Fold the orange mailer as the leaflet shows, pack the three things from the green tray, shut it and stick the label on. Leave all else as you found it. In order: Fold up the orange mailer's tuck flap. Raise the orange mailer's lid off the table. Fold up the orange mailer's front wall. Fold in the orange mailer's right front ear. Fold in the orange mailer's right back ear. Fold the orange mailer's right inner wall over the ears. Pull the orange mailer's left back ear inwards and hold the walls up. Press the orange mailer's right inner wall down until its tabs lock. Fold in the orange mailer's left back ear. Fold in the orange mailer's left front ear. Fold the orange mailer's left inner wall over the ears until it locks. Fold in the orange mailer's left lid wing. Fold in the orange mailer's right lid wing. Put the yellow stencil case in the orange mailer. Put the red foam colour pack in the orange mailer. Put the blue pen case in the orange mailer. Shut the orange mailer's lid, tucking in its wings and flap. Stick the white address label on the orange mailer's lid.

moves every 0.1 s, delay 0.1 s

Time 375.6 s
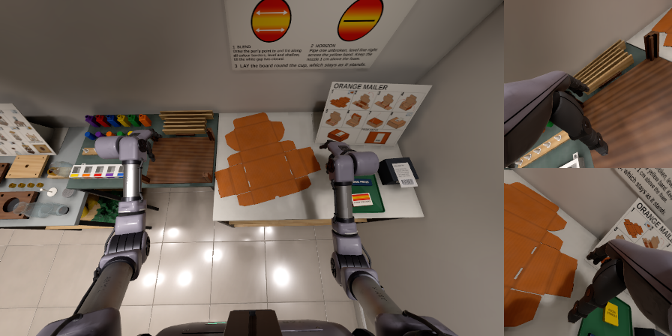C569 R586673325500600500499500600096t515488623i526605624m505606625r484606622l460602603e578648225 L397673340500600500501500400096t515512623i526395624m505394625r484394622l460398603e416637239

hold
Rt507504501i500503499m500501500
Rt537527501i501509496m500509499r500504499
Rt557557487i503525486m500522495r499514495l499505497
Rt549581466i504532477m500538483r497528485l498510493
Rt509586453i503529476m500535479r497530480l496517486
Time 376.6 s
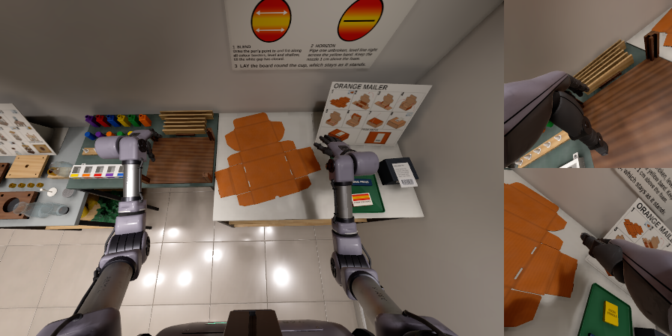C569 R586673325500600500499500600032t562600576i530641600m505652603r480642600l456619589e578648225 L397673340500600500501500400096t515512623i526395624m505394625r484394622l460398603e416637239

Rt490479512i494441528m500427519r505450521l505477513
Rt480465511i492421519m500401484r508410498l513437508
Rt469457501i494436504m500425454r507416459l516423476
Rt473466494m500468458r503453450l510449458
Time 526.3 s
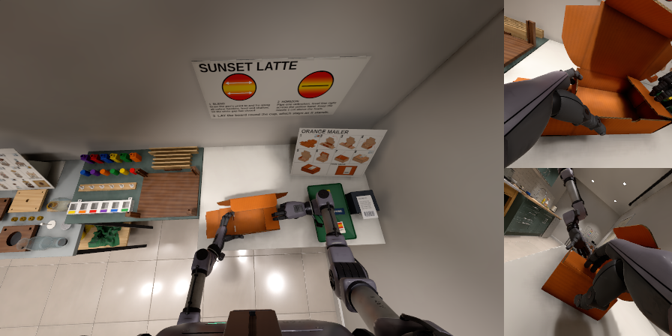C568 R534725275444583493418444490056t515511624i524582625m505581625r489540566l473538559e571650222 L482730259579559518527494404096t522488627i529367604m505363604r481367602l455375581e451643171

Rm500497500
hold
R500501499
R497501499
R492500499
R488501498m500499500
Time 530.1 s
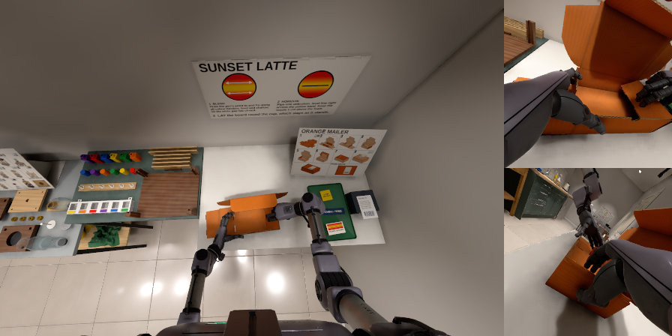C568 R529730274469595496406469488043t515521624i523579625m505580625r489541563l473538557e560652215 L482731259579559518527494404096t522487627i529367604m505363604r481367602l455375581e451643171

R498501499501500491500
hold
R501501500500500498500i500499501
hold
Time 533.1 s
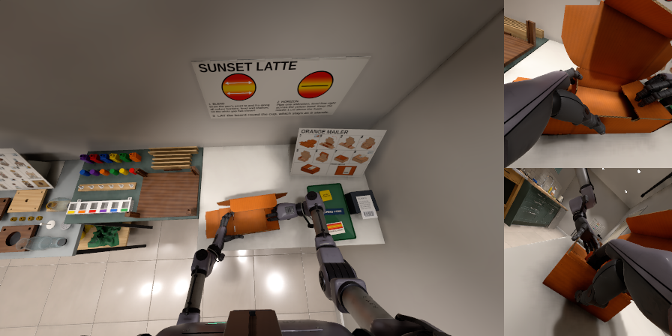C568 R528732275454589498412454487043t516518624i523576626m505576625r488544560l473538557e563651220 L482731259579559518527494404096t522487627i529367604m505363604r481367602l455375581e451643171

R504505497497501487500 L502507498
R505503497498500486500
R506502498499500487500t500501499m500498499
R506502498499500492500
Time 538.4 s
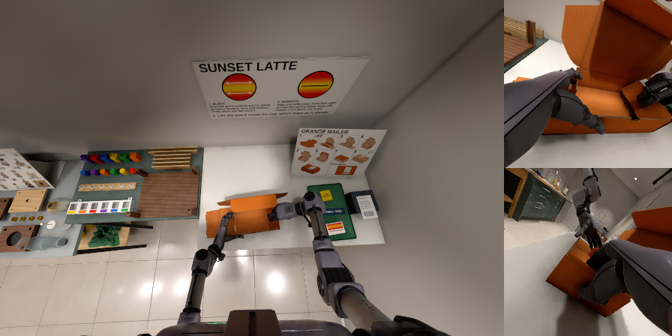C568 R529732275457590496411457487030t516525624i523570626m505570625r488543561l473538557e563651220 L482731259579559518527494404096t522486627i529367604m505363604r481367602l455375581e451643171

R501512497496501509500
hold
hold
hold
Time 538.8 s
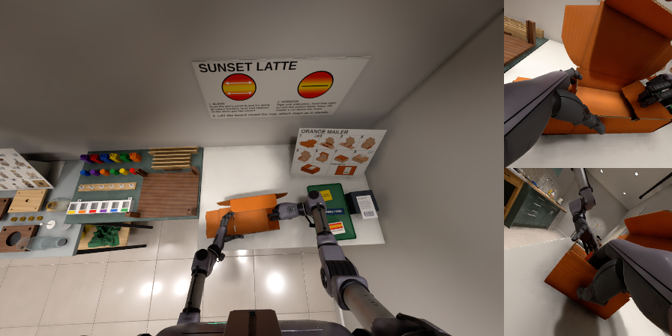C568 R529732275451587497414451487031t516525624i523570626m505570625r488544562l473538557e565651223 L482731259579559518527494404096t522486627i529367604m505363604r481367602l455375581e451643171

R498513496
R497514496
R497514496
R496515496
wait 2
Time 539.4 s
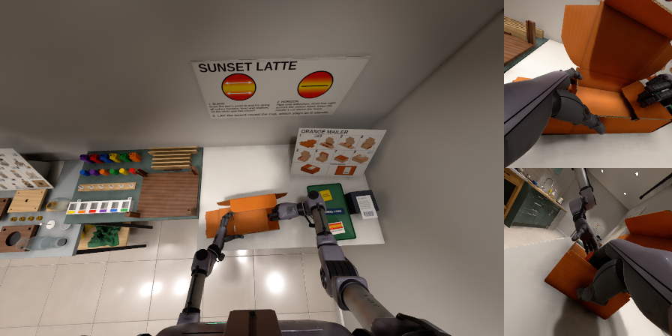C568 R529732275451587497414451486031t516524624i523570626m505570625r488545561l473538557e564651223 L482731259579559518527494404096t521486627i529367603m505363604r481367602l455375581e451643171

hold
R497513496496501495500
R498510496496501489500
R500508496496500488500
R501505496497500487500
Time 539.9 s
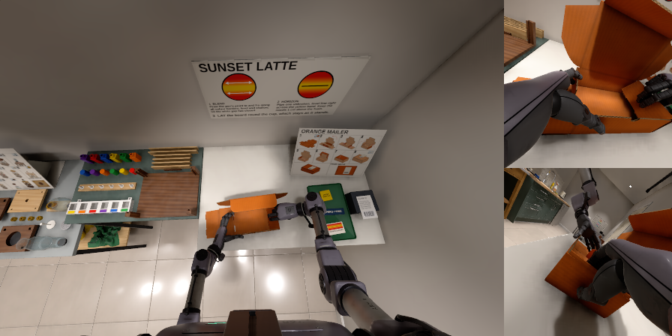C568 R529732275459591498410459487030t516525624i523570625m505570625r488544560l473538557e562651218 L482731259579559518527494404096t522486627i529367604m505363604r481367602l455375581e451643171

R502503497498501486500t500507499i500495499m500498500
R503502497499501488500t500505499
R503502497499500492500t500503499m500497499
Rm500496499
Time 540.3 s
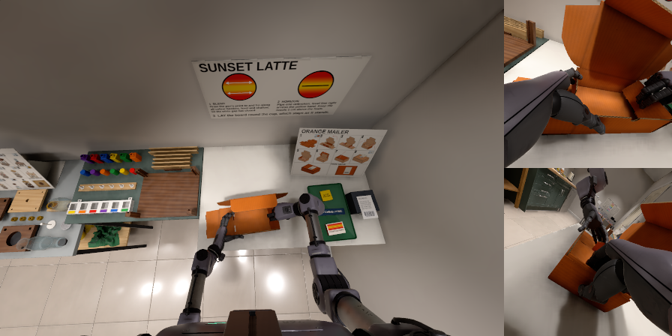C568 R530732275476597498404476488025t516530624i523570625m505570625r489541561l473538557e557652213 L482730259579559518527494404096t522486627i529367604m505363604r481367602l455375581e451643170

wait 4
R503502498
hold
hold
R502504498499499505500t500500501
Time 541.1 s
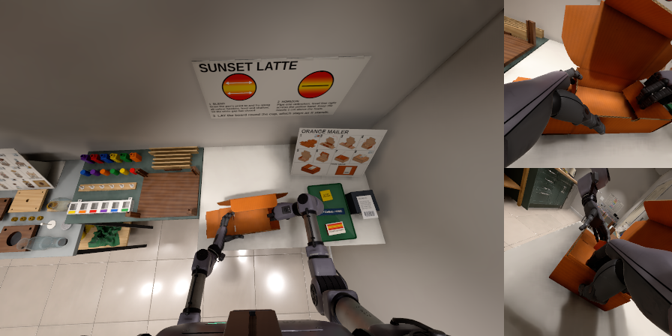C568 R530732275479598498403479488024t515531623i522569625m505569625r489541562l473538557e556652212 L482731259579559518527494404096t522486627i529367604m505363604r481367602l455375581e451643171

R502506498498499511500
R503508498497500513500t500503499i500494499m500496499
R503510498497500514500t500507498l500500499
R503512498497500514500t501509498r500499501
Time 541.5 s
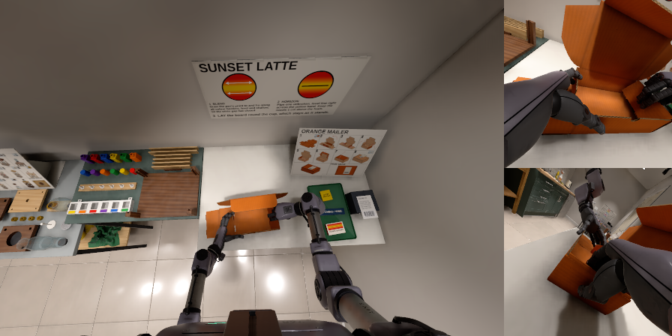C568 R530732275466594497407466487025t515528624i522567625m505568625r488542561l473538557e560652216 L482731259579559518527494404096t522486627i529367604m505363604r481367602l455375581e451643171

R503513497496501513500i500495499
R501513497496501508500
Rt500506499i500496499m500499500r500497501
Rr500497502
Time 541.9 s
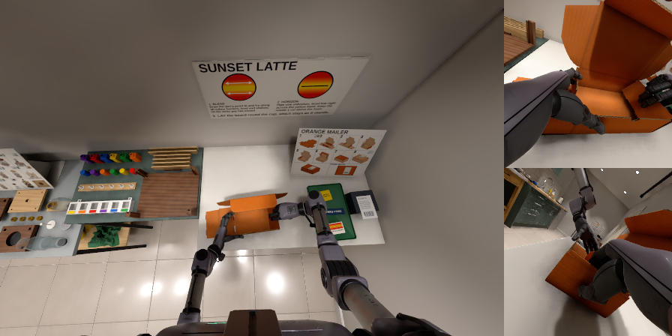C568 R530732275451587496414451487024t516528624i522567625m505567625r488544562l473538556e565651223 L482731259579559518527494404096t522486627i529367603m505363604r481367602l455375581e451643171

R499512496496501501500
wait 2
R498513496
R497514496
R496515496
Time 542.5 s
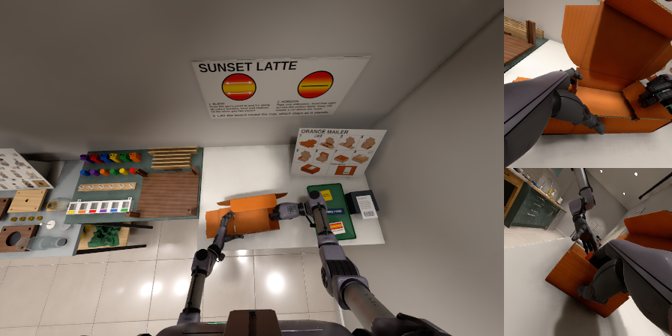C568 R530732275451587497414451487024t516528624i522567625m505567625r488545562l473538556e565650223 L482731259579559518527494404096t522486627i529367603m505363604r481367602l455375581e451643171

R495515496
hold
R495515495
hold
hold
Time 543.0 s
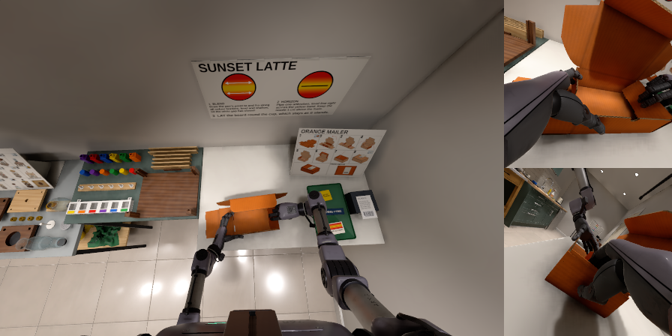C568 R530732275451587498414451486025t516528624i522567625m505567625r488545561l473538556e565651223 L482731259579559518527494404096t521486627i529367603m505363604r481367602l455375581e451643171

R496513495495500495500
R496510495496501489500
R497508496497501486500
R499505496497500486500
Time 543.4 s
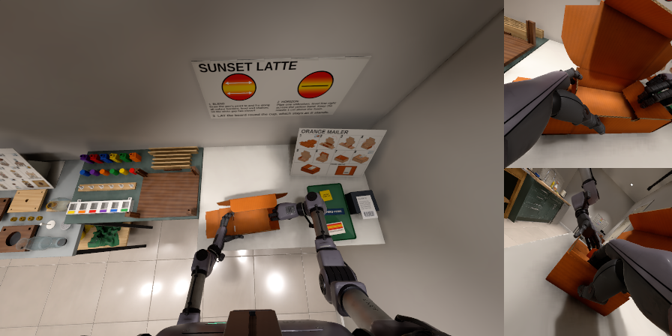C568 R530732275463593498408463487023t516528624i522567625m505567625r488543560l473538556e562652217 L482731259579559518527494404096t521486627i529367603m505363604r481367602l455375581e451643170

R500503496498500486500t500507498m500498499r500497503
R501502496499500487500t500507498i500495499m500497499r500498502
R501502497499500492500t500507499i499494499m500496499
Rt501506499i499493499m500495499
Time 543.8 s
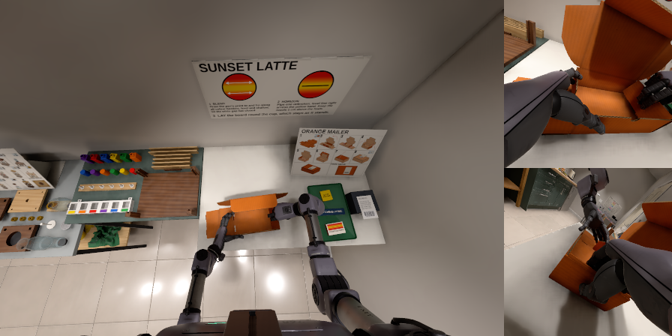C568 R531732275478597498403478488019t515532623i522566625m505567624r489541561l473538556e557652213 L482730259579559518527494404096t522486627i529367604m505363604r481367602l455375581e451643170

R502502498t501508498i499493498
Rt501510497i499491498m500494498r500501500l500501499
Rt502511497m500493498
Rt502512497i499491498r500500499
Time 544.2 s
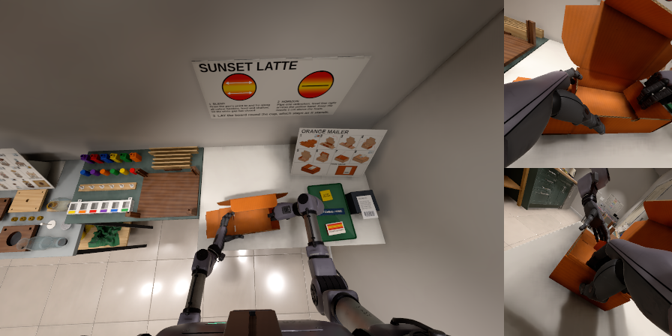C568 R531732275479598498403478488017t515533623i522565625m505565625r489541561l473538556e556652212 L482730259579559518527494404096t522486627i529367604m505363604r481367602l455375581e451643171

Rt502513496i499490497r500500499
Rt502514495m500492497l500500499
Rt502515495i499489497
hold
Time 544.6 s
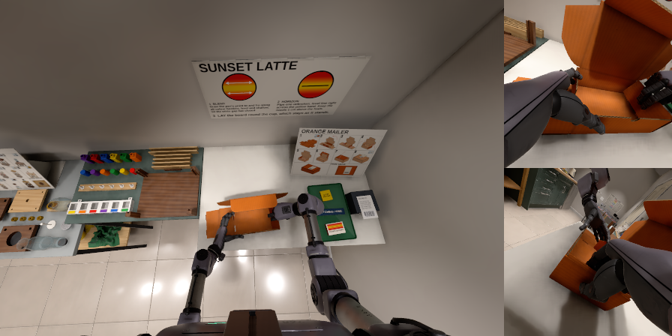C568 R531732275479598498403479488016t515534623i522565625m505565625r488541560l473539555e556652213 L482731259579559518527494404096t522486627i529367604m505363604r481367602l455375581e451643171

Rt503517494i499488496m500491496r500500499
hold
Rt503519493i499487496m500490496l500500499
hold
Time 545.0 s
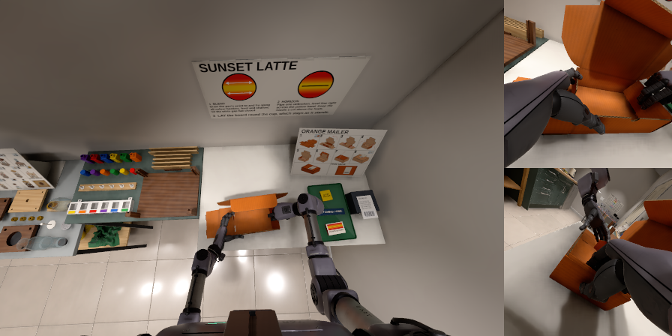C568 R531732275479598498403479488016t515534623i522564625m505564624r488541559l473539554e556652213 L482731259579559518527494404096t522486627i529367603m505363604r481367602l455375581e451643171

Rt503521492i499486496m500490496r500501499
hold
R502503498499500502500t504522491i499485495m500489495l500501499
R502505498499500507500t504523490m500488495
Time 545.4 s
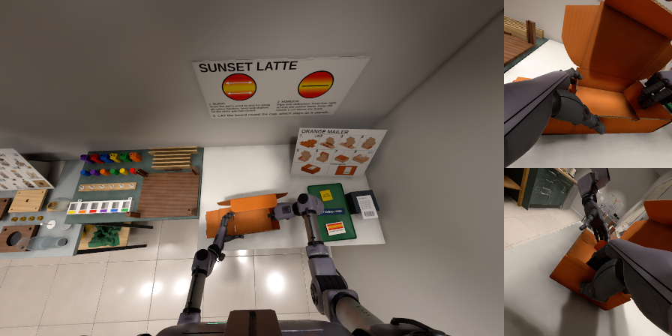C568 R531732275478598498403478488015t515534623i522564625m505564624r488542558l473539553e556652213 L482731259579559518527494404096t522486627i529367603m505363604r481367602l455375581e451643171

R502507497498499512500
R502509497498500514500t504525490i499484494m500487495r500500499
R502511497497500514500t503527488
R502514497496500514500
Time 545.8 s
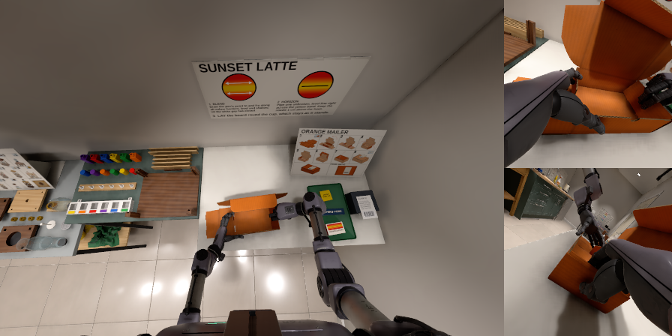C568 R531732275461592496409460487015t515534623i522564625m505564625r488545559l472540553e563651219 L483731259579559518527494404096t521486627i529367603m505363604r481367602l455375581e451643171

R501514497496501512500t503529487m500487493r500498499l500500499
R500514497497502507500i499483493m500486493r500498499
Rt503529487i499481493m500485492r500499499
Rt503529487m500484492r500499499
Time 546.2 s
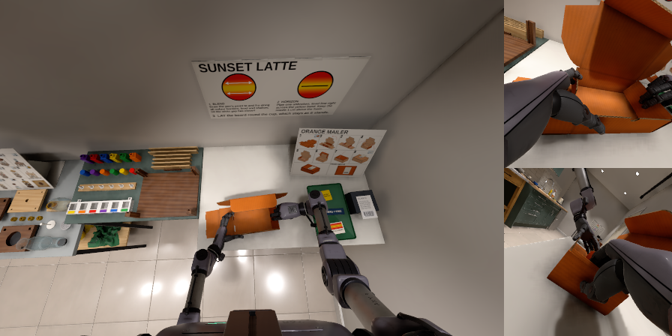C568 R531732275451587497414451486014t516536622i522565625m505565625r488546561l472540552e565650224 L482731259579559518527494404096t521486627i529367603m505363604r481367602l455375581e451643171

Rt503529486
hold
R496513496
R494513496r500498499l500501499
R493514496
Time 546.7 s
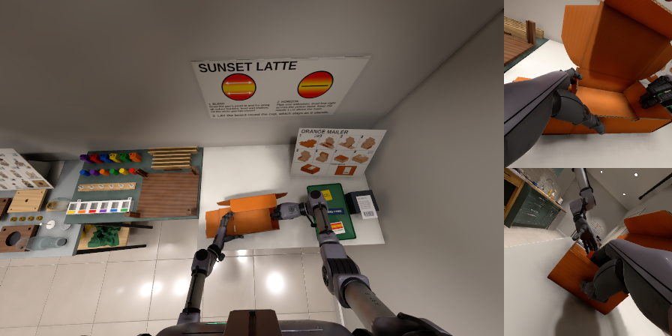C568 R532732275451587497414451486013t516537621i522565626m505565625r488547562l472540552e566650224 L483731259579559518527494404096t521486627i529366603m505363604r481367602l455375581e451643171

R492515496
hold
hold
hold
R492512495496501494500
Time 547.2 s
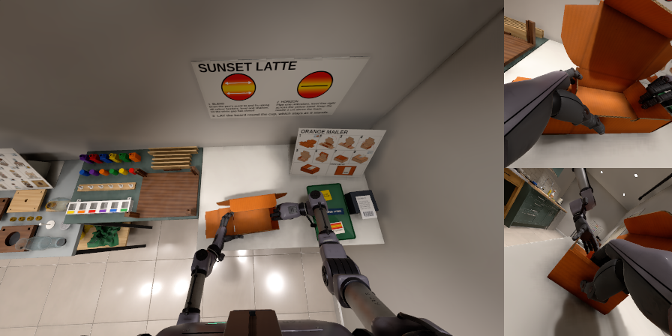C568 R531733275450587497414450486013t516538621i522565626m505565625r488548562l472541551e566650224 L483731259579559518527494404096t521486628i529366603m505362604r481367602l455375581e450643171

R492509495496501488500
R493507496497501486500
R494505496498500486500r500499499
R495503496499500486500
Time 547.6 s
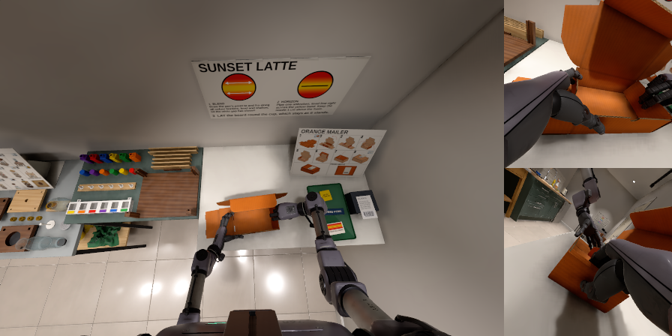C568 R531732275465594498407465487012t516537622i522564625m505564625r488545559l472541551e561652216 L482731259579559518527494404096t521486628i529366603m505362604r481367602l455375581e451643170

R497501497499500487500t504529486r500499499
R498500497499500491500
hold
Rt505532484i499484494m500487494r500499499
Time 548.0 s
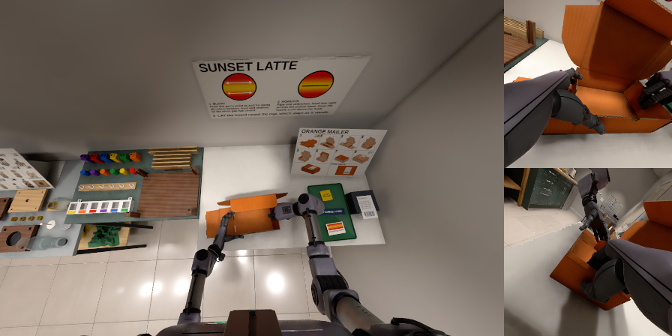C568 R531732275479598498403479488012t515535622i522562625m505562624r488544558l472541551e556652212 L482730259579559518527494404096t521486627i529366603m505363604r481367602l455375581e451643171

hold
hold
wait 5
R502504498499500506500
R502506499498500511500
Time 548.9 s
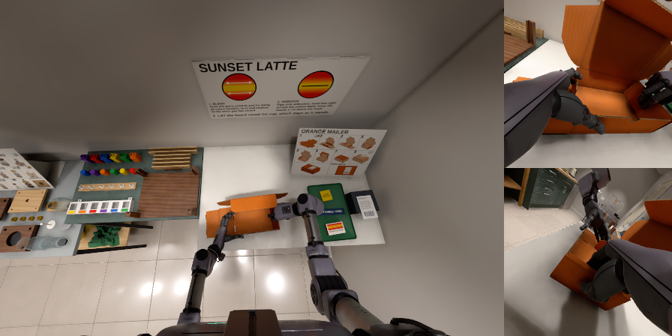C568 R531732275479598498403479488012t515535622i522562625m505562624r488544557l472541551e556652213 L482731259579559518527494404096t521486627i529366603m505363604r481367602l455375581e451643171

R502508498498500513500
R502511498498500514500
R502513498497500514500t504531485i499483493m500486493
R502515498496501514500
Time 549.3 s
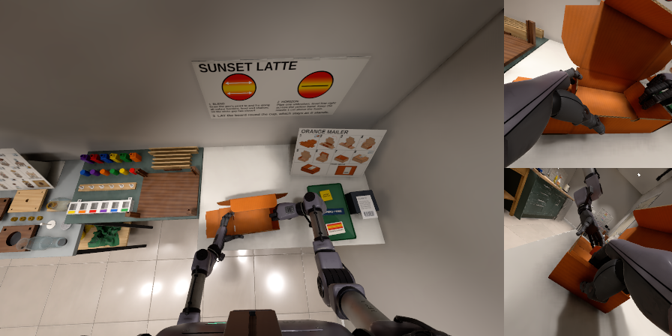C568 R531732275462593497408462487012t515536622i522563625m505563624r488545559l472541551e562651218 L482731259579559518527494404096t521486628i529366603m505362604r481367602l455375581e451643171

R501514498496501509500r500499499
hold
R498513497r500499499
hold
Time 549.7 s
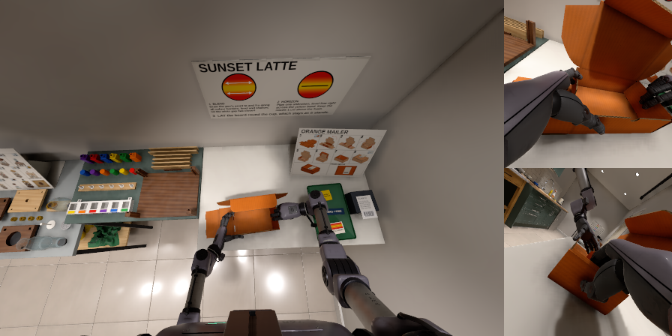C568 R532733275451587497414451486012t516538621i522565625m505565625r488547561l472541551e566650224 L482731259579559518527494404096t521486628i529366603m505363604r481367602l455375581e451643171

hold
R496514497
R495515497
R494516497
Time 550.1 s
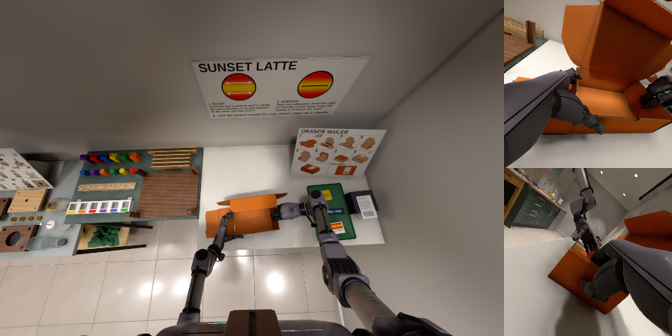C568 R532733275450587497414450486011t516539621i522565625m505565625r488548562l472541551e566650225 L483731259579559518527494404096t521486628i529366603m505362604r481367602l455375581e451643171

R493517496
hold
hold
R498500499500500500500 L498500499500500500500
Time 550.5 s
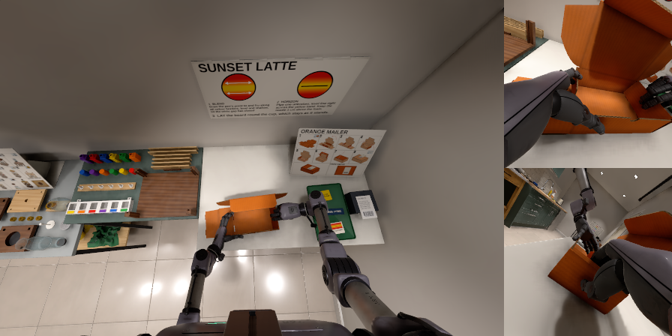C568 R532733275450586498415450486011t516539621i522565625m505565625r488548562l472541551e566650225 L482731259579559518527494404096t521486628i529366603m505362604r481367602l455375581e450643171

hold
Lt501487500m500510505
Lt503485499i499500500m501502501
R499501499 Lt503482497m502494498
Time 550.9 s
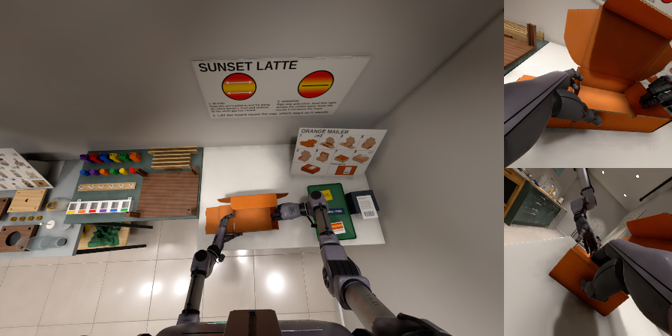C569 R531733271450587498414451484011t516539621i522566625m505565625r488546560l472541551e566651219 L481731254578559520528495404082t521471628i529369606m505379612r481367602l455375581e451644165

Lt503477494m500503501
Lt503475493i500501500
Ri498479492r500498499 Lt503476492
Lt503477491
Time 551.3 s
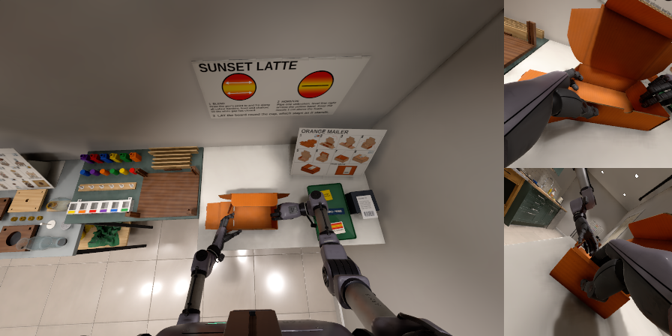C568 R531732276450587499414451486011t516539621i522566626m505564625r488546559l472541551e566650224 L482730259578559518527494404063t523453624i529370605m505381613r481367602l455375581e451643170

Lt503478489
Lt503479488
Rt502527486m500486493r500499499 L500500502t503480487
Lt503481486
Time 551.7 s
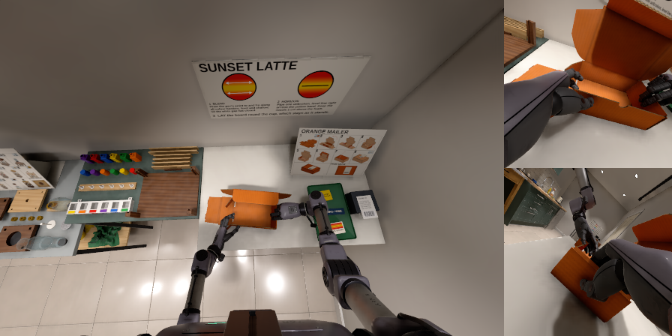C568 R531732276450587499414451486011t517539621i522566626m505563625r488545558l472541551e566650223 L482731259579559518527494404042t526433616i529370605m505381613r481367602l455375581e451643170

Lt503482485
Rm500487494r500499499 Lt503483484
Lt502485483
Lt502485482
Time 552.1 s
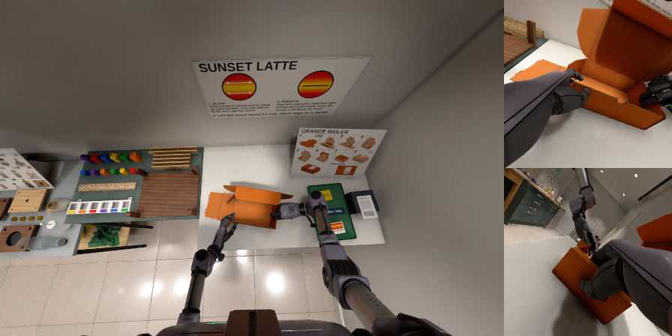C568 R531732276450587500414451486010t518539621i522566626m505562624r488544556l472541551e566650223 L482731259579559518527494404023t529414601i529370605m505381613r481367602l455375581e451643170

Lt502487481
Lt502488480
Lt501490480
Rt499528486m500489495r500499500 Lt501492484
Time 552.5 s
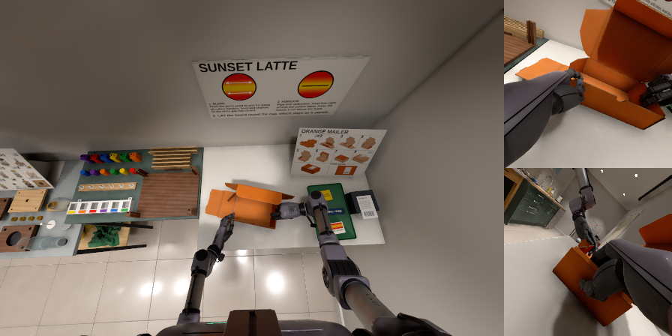C568 R531732276450587500414451486010t518539621i522566626m505561624r488544556l472541551e566650223 L482730259579559518527494404010t530401581i529370605m505381613r481367602l455375581e451643170

L500500498t501498495
R500502494497500501500 L501500491t500503506
R497502494496502501500 L502501482t499505509
R495502493496503501500 L501501478t499505507m500499499
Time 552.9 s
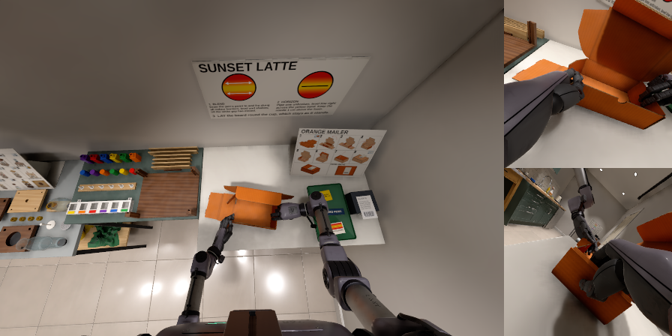C568 R531732275451587499414451489010t517538622i522565626m505562625r488544557l472541551e566651222 L483730255579559519527494404010t531401580i529370605m505381613r481367602l455375581e450642168

R495502494497503501500 L501501478t499504505m500498498
R495502494497503502500 L501501480t499503503m500497498
R495501494497504502500 L501500480t496523523i500499500m500492496
R495501494496504501500 L501500479t492541532m500490495
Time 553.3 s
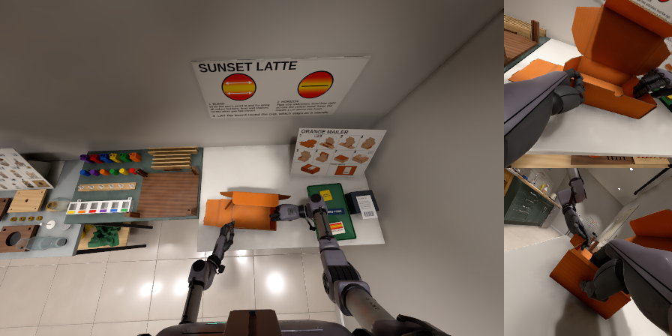C568 R530732274450587499413450495010t515538622i522564625m505562625r488544558l472541551e566651218 L483730247579559518527494404020t530409590i529370605m505377610r481367602l455375581e449639163

R495501495497504501500t502529485i499482493 L500495484t489557532i500499499m500491495
L496478500t490551520m500494497
Rt504530484m500487493 L491465515500501501500t493542510i500499500r500499499
L483466524499504505500t496537504i500499500
